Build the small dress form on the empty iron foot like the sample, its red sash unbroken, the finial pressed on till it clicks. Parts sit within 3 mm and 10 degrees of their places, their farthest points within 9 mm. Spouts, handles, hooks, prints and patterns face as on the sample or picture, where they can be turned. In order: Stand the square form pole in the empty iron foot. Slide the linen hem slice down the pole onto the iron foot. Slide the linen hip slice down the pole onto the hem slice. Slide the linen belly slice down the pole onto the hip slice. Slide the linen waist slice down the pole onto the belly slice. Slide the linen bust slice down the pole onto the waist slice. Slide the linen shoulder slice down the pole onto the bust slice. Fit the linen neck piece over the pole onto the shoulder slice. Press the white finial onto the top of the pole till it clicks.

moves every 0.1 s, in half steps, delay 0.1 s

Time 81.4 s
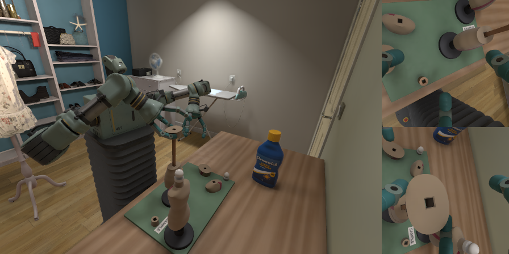C524 R483571403574567511533478408086t500440646i560535647m480513650e388572369 L498598451491579439472439426092t500565647i557467646m473484646e518562555

R496514500
R497518502e503524498
R497526502
R497540502
R496564500
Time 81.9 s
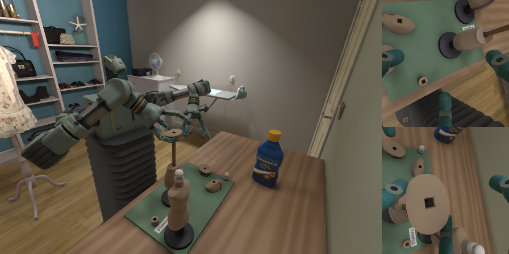C524 R483577403574567511533478408086t500441646i560535647m480513650e387576369 L498598451491579439472439426092t500565647i557467646m473484646e518562555

R493584500
R493596500
R493598500502500499500
R493594500
R493586500
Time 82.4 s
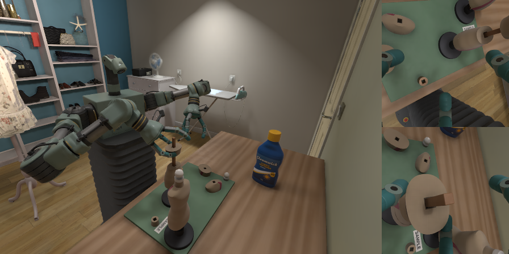C524 R482595403574566511533479408086t500441646i560535647m480513650e383590367 L498598451491579439472439426092t500565647i557467646m473484646e518562555

R496560500
R497534502
hold
R497502502
hold
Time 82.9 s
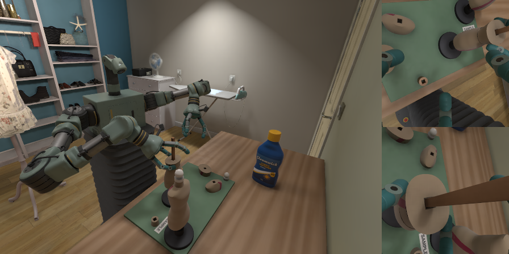C524 R482605403574566511533479408086t500441646i560535647m480513650e381596368 L498598450491579439472439426092t500565647i557467646m473484646e518562555

hold
Rt500490499m495503500
Rt500486497m496502499
Rt500486497
Rt500494499m495502499
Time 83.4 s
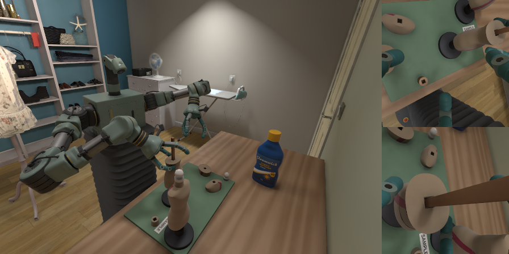C524 R482606403574566511533479408096t500429644i560535647m477515649e381596368 L498598451491579439472439426092t500565647i557467646m473484646e518562555

Rt500501502
Rt500504503m496502499
Rt500503503m496502499
Rt500500501m496502498
Rt500497501
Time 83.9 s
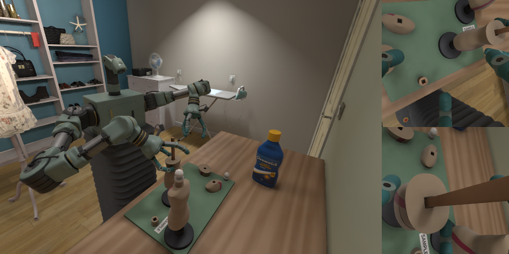C524 R482606403574566511533479408099t500430647i560535647m472517648e381596368 L498598451491579439472439426092t500565647i557467646m473484646e518562555

Rt500496500
Rm498500500
Rm499500500
Rt500499500
R496496500 L498500501t500490500i496502500m483490500
R488492500e497504499 L506516503498494501500t500489500i489506500
R476484498e489500497 L518538503497488502500t500490500
